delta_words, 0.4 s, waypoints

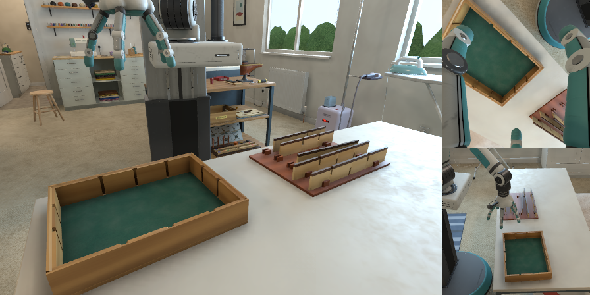R -192 43 594, 0 100 0, 95 0 32, 158, tips 0 -90 147, 85 -28 147, 53 73 147, -53 73 147, -85 -28 147. Base. Camera 366, 0 39 92, 100 0 0

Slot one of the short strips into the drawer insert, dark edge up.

R right 43 down 19 away 21 cw 7 close 14t500511500i489503500m493491500r507491500l511503500
